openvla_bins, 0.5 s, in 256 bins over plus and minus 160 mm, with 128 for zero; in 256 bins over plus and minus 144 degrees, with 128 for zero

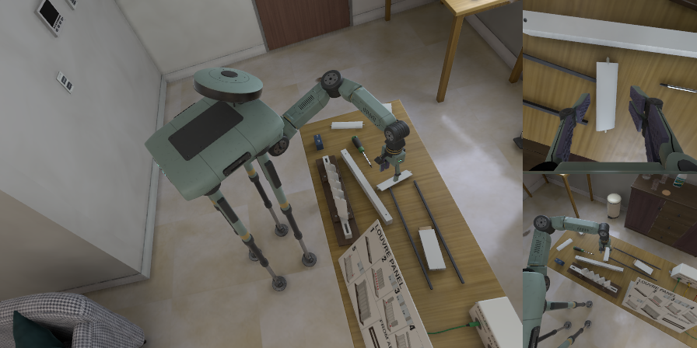R 561 -6 1460, 19 63 75, -41 -65 64, 64. Base. Camera 2170, -26 -56 -79

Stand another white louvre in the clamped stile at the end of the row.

134 130 129 131 130 127 136 128 128 128
